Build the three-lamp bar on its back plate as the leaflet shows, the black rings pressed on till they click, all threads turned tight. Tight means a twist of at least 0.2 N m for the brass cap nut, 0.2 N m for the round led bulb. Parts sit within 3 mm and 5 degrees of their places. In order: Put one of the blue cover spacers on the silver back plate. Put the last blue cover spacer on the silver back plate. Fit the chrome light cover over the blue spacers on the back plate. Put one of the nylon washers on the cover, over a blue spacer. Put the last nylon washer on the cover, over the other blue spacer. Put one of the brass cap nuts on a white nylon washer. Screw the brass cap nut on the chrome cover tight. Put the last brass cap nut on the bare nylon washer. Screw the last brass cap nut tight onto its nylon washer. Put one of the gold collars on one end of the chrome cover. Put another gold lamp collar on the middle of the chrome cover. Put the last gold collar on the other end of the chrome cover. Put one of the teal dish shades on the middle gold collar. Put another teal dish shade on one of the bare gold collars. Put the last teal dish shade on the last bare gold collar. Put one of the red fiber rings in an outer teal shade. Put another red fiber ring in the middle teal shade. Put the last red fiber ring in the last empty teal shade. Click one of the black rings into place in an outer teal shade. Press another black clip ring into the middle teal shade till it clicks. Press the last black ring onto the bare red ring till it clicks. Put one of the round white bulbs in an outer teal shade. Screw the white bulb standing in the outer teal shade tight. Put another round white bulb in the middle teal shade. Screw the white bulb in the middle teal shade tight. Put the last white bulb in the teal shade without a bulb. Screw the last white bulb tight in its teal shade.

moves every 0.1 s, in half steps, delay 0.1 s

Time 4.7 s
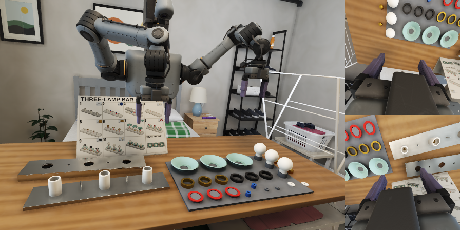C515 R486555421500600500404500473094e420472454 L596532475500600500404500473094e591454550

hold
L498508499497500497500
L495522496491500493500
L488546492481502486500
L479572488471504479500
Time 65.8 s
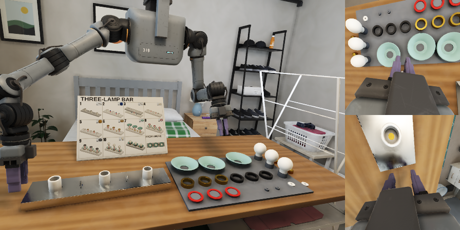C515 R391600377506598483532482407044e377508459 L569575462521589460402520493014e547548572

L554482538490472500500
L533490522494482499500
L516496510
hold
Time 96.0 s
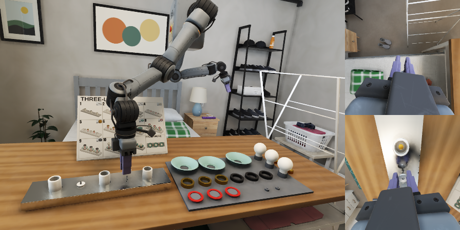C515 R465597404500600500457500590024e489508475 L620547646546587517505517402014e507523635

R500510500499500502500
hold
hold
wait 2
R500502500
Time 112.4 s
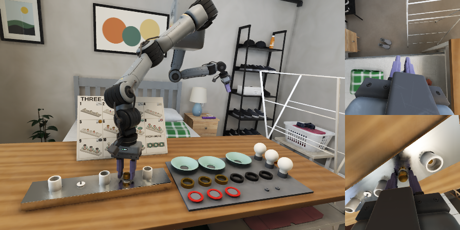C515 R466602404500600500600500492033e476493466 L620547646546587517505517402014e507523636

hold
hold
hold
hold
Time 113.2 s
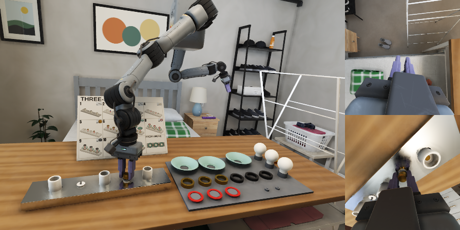C515 R466602404500600500597500478024e476494467 L620547646546587517505517402014e507523636

R497500500500606500500e522528518
R497500500500606500500
R498500499500606500500
R498500499500606500500e523528516
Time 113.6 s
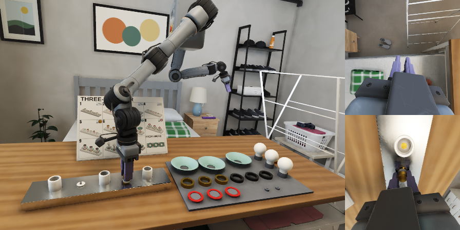C515 R466602404500600500543500410024e480500470 L620547646546587517505517402014e507522636

R498502499500606500500
R498502499500606500500
R498502499499606502500e533530516
R498502499499606502500
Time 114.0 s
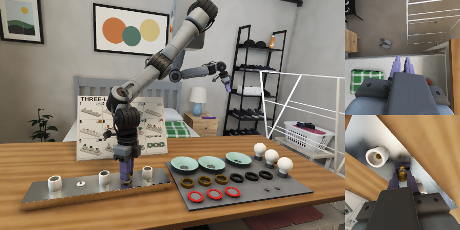C515 R466602404500600500474500404024e486505473 L620547646546587517505517402014e507523636

R498502499500606500500
R498502499500606500500
R498502499500606500500e548528512
R498502499500606500500
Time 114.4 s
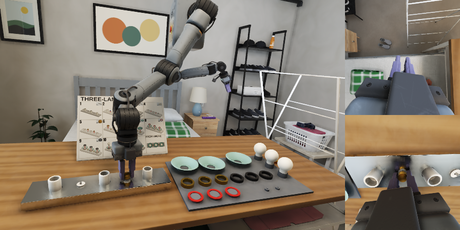C515 R466602404500600500408500462024e494511476 L620547646546587517505517402014e507523636

R498502499500606500500
R498502499499606502500
R498502499499606502500
R498502499500606500500
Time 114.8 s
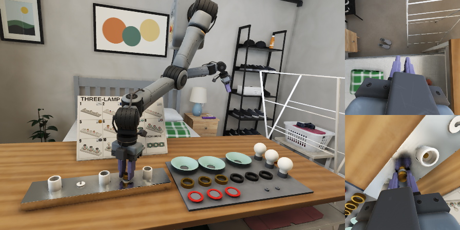C515 R466602404500600500405500531024e504517477 L620547646546587517505517402014e507523636

R498502499500606500500
R498502499499606502500
R498502499499606502500
R500502500500608500500
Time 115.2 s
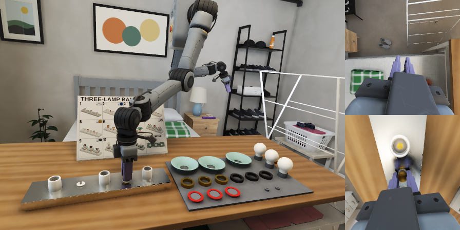C515 R466602404500600500467500594024e512519476 L620547646546587517505517402014e507523636

R500502500500606500500
R500502500499606502500
R500502500499606502500
R500502500500606500500
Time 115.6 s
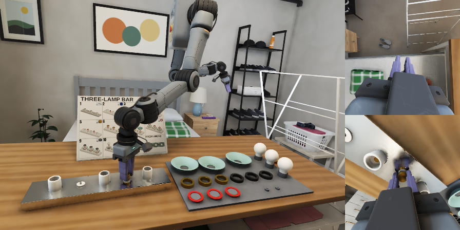C515 R466602404500600500547500589024e518519472 L620547646546587517505517402014e507523636

R498502499500606500500
R498502499500606500500
R498502499499604502500e512486466
R500502500499606502500e508490479
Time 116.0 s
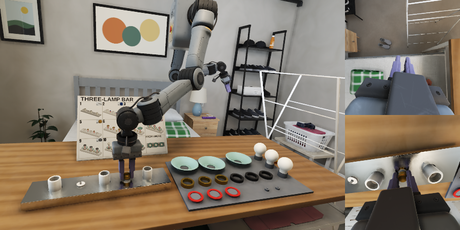C515 R466603404500600500596500527024e522516464 L620547646546587517505517402014e507523636

R500500500500606500500e503492485
R500500500500606500500e501496491
R498500499500598500500e502494487
R498500499500560500500
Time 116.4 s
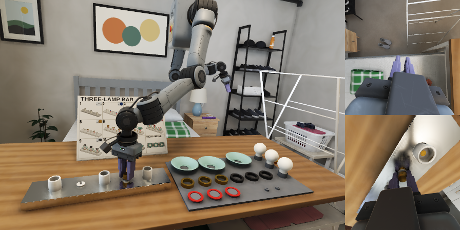C515 R466603404500600500586500449024e523515461 L620547646546587517505517402014e507522636

R500500500500520500500
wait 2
R500500500500500500510
R498500499500500500509
hold
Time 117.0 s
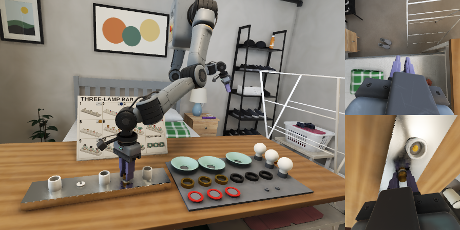C515 R466603404500600500576500435024e523514459 L620547646546587517505517402014e507522636

hold
hold
hold
R500500500500476500500
R500500500500434500500
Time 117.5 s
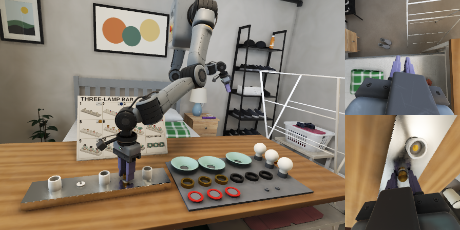C515 R466603404500600500576500435033e523514459 L620547646546587517505517402014e507522636

R499502502500406500500
R500502503500398500500
R502500501500398500500
R500500500500398500500
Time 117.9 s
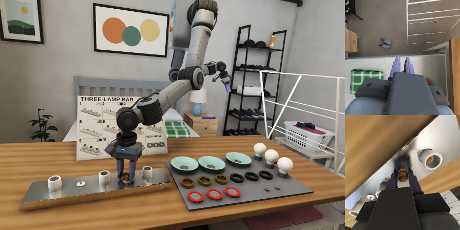C515 R466603404500600500600500492033e521517466 L620547646546587517505517402014e507522636

R498500499498398499500
R500500500498398499500
R500500500498398499500e478506528
R498500499498400499500
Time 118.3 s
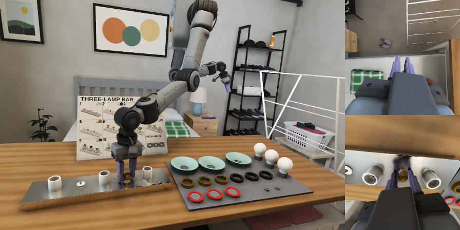C515 R466603404500600500582500557033e518519472 L620547646546587517505517402014e507522636

R498500499500400500500
R501500498500398500500
R500500500498398499500
R499500502500398497500
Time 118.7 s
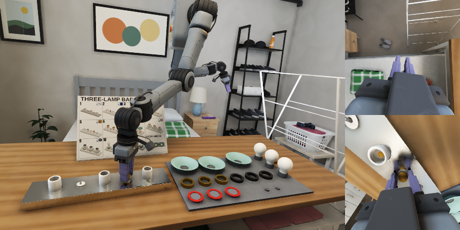C515 R466603404499600500508500600033e512519476 L620547646546587517505517402014e507523636

R500500500501398498500
R500498497500398500500e457486502
R500500500500400500500
R499500502501400498500
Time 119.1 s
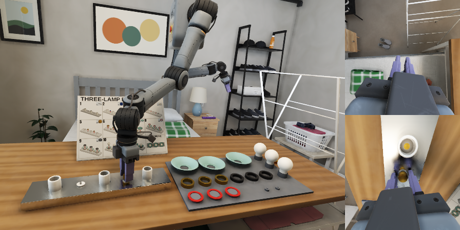C515 R466603404499600500435500576033e504517477 L620547646546587517505517402014e507523636

R500500500500400497500
R500498500498398499500
R499500502500398500500
R500500500501400498500
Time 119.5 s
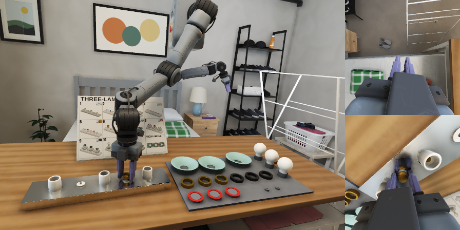C515 R466603404500600500400500508033e495512477 L620547646546587517505517402014e507523635

R501500498501400498500
R500500500500398500500
R500500500500398500500
R500498500500398500500
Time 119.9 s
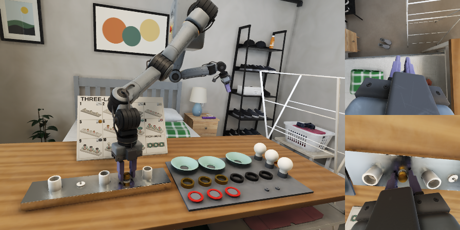C515 R466603404500600500424500435033e486506473 L620547646546587517505517402014e507523635

R498498499500398500500e478476487
R500500500501398498500
R500500500501398498500
R498498499500398500500
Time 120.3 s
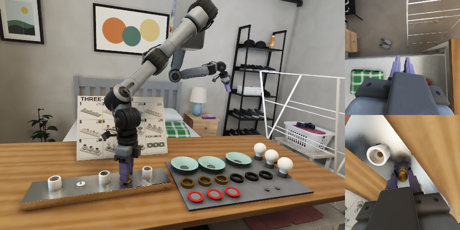C515 R466603404500600500491500400033e481500470 L620547646546587517505517402014e507523636

R500500500500398500500e483478490
R502500501500398500500
R500500500500420500500
R500498497500462500500
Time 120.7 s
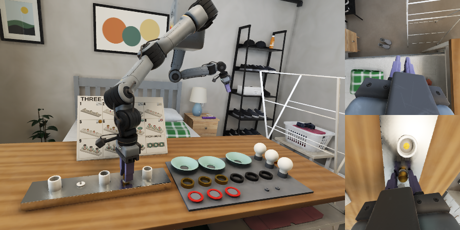C515 R466603404500600500556500417033e476495467 L620547646546587517505517402014e507523635

hold
hold
R499500502
R499500502500500500489
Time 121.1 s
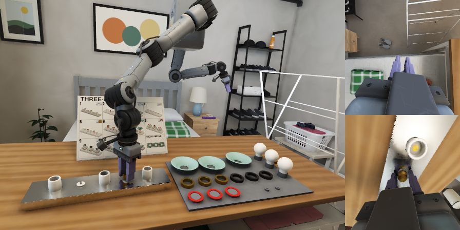C515 R466603404499600500576500435033e476493466 L620547646546587517505517402014e507523635

hold
hold
hold
hold
hold
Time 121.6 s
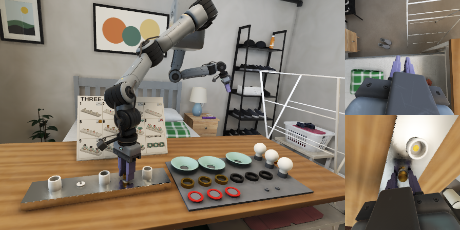C515 R466603404499600500576500435033e475493466 L620547646546587517505517402014e507523635

R500500500500526500496
R500500500500568500500e514520512
R500500500500598500500
R500500500500608500500
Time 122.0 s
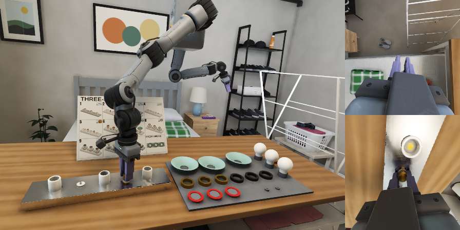C515 R466603404500600500559500419024e477495467 L620547646546587517505517402014e507523636

R500500500498608499500
R500500500498608499500e523530519
R500502500500606500500
R500502500500606500500
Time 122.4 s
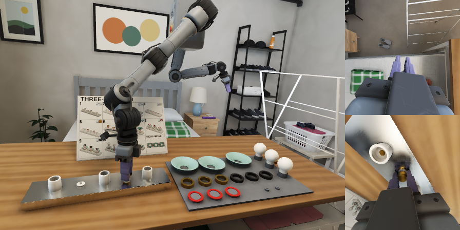C515 R466603404500600500480500402024e481501471 L620547646546587517505517402014e507523636

R500502500500608500500
R500502500500608500500e534530514
R501502498500608500500
R501502498500608500500
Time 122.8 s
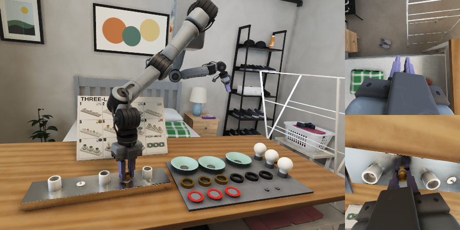C515 R466603404500600500415500448024e487507474 L620547646546587517505517402014e507522636

R501502498498608499500
R500502497498608499500
R500502497500606500500
R500502497500606500500
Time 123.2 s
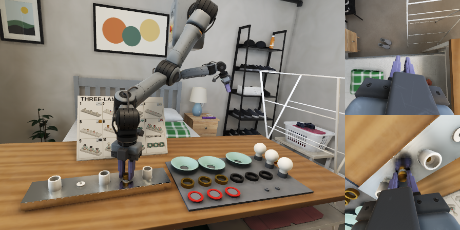C515 R466603404500600500404500527024e496513476 L620547646546587517505517402014e507522636

R500502497499608502500
R498502499499608502500
R498502499500608500500
R498502499500608500500
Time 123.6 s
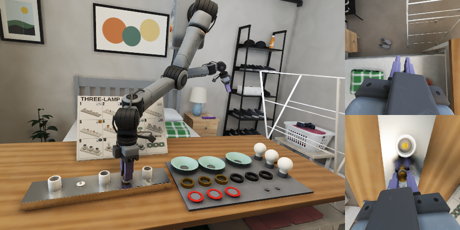C515 R466603404500600500446500584024e506517477 L620547646546587517505517402014e507522636

R498502499499608502500
R498502499499608502500
R498502499499608502500
R500502500499606502500
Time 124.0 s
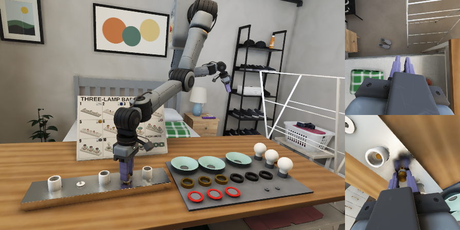C515 R466603404500600500525500597024e513519476 L620547646546587517505517402014e507523636

R500502500500606500500
R500502500500608500500
R500500500500608500500
R500500500499608502500
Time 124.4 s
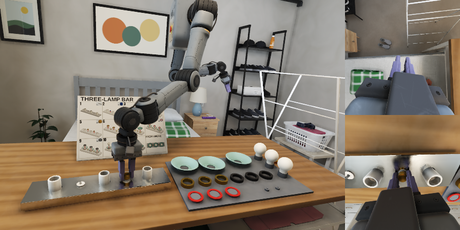C515 R466603404500600500592500539024e519518470 L620547646546587517505517402014e507523636

R498500499500606500500e514488466
R498500499500606500500
R500500500502582501500
R501500498502540501500
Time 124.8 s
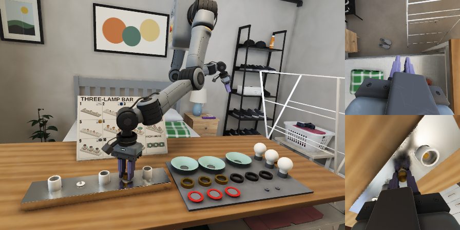C515 R466603404500600500595499468024e522516463 L620547646546587517505517402014e507523635

hold
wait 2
R500500500500500500510
R501500498500500500509
hold
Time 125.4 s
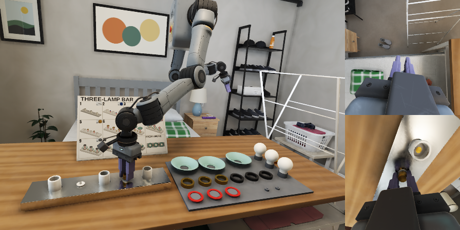C515 R466603404500600500582500443024e523514460 L620547646546587517505517402014e507523636

hold
hold
hold
R497500500500476500500
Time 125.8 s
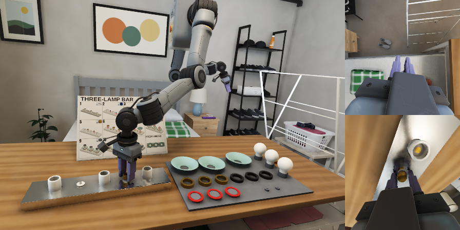C515 R466603404500600500582500443033e523514460 L620547646546587517505517402014e507523636

R497500500500434500500
R499500502500406500500
R500500500498398499500
R500500500498398499500
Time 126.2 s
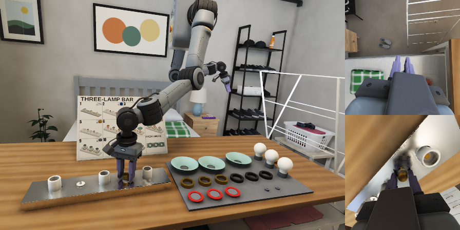C515 R466603404500600501598500482033e521516465 L620547646546587517505517402014e507523636

R500500500500398500500
R500500500500398500500e480508535
R500500500498398499500
R499500502498398499500
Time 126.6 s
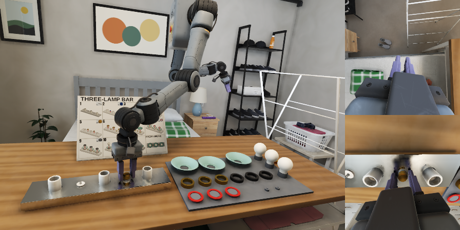C515 R466603404500600501582500557033e518519472 L620547646546587517505517402014e507523636

R501500498498398499500
R500500500498398499500
R498500499500400500500
R500502500501400498500
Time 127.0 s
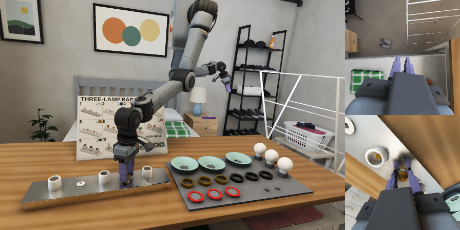C515 R466603404500600500527500596033e513519476 L620547646546587517505517402014e507523636

R500500500501398498500e460488504
R500498500498398499500
R499500502498398499500
R500500500501400498500
